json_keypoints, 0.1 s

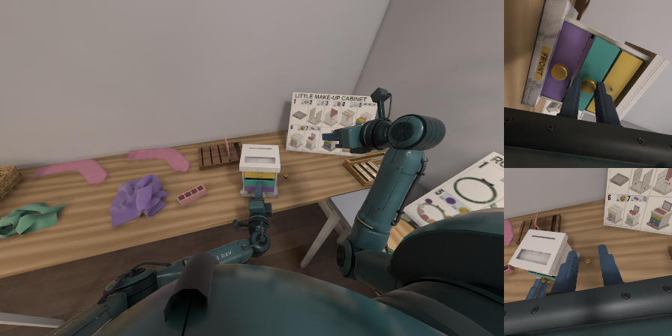R 464 -364 305, 84 7 -54, 8 -100 0, 29. L 496 -154 82, 95 -31 0, 6 20 98, 20. Base. Head -15 44. Camera 109 -21 587, 69 -19 -69, -26 -97 0
{"right": {"points": [363.2, -372.3, 370.5, 461.8, -339.6, 305.5, 465.7, -388.5, 305.3]}, "left": {"points": [381.7, -116.3, 81.8, 497.0, -149.6, 101.9, 494.5, -157.7, 62.7]}, "base": [0.0, 0.0, 0.000], "head": [-0.261, 0.768]}

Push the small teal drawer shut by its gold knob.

{"right": {"points": [363.2, -372.4, 370.6, 461.8, -339.6, 305.7, 465.7, -388.6, 305.5]}, "left": {"points": [383.4, -117.7, 81.6, 496.4, -158.0, 97.3, 499.0, -150.4, 67.2]}, "base": [0.0, 0.1, 0.000], "head": [-0.259, 0.768]}
